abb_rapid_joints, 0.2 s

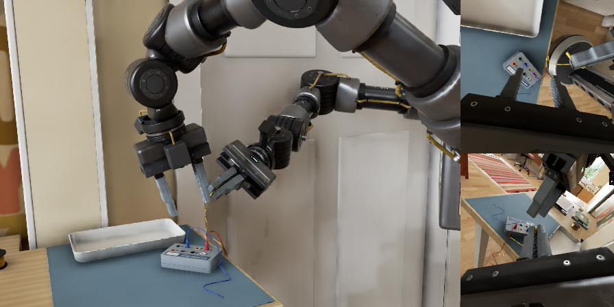R joints 100 -8 -113 88 6 -15 -117, 502 309 104, 21 95 -24, 76 0 65, 4. L joints -43 141 32 90 -60 51 91, 516 384 101, -13 -26 -96, -67 -69 28, 50. Torso joints 453. Camera 147 992 297, 42 -89 -16, -90 -43 -2
T_ROB_R: MoveAbsJ [99.6,-8.2,-113.1,87.7,6.3,-15.1,-116.9], vmax, fine, tool0;
T_ROB_R: g_MoveTo 3.6;
T_ROB_L: MoveAbsJ [-42.6,140.9,32.0,90.2,-60.4,51.1,90.6], vmax, fine, tool0;
T_ROB_L: g_MoveTo 50.0;
Set_torso [453.2];

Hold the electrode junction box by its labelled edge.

T_ROB_R: MoveAbsJ [96.5,-7.5,-109.3,84.0,2.3,-9.2,-105.9], vmax, fine, tool0;
T_ROB_R: g_MoveTo 0.0;
T_ROB_L: MoveAbsJ [-40.1,139.2,29.3,94.3,-56.8,46.4,78.6], vmax, fine, tool0;
T_ROB_L: g_MoveTo 90.0;
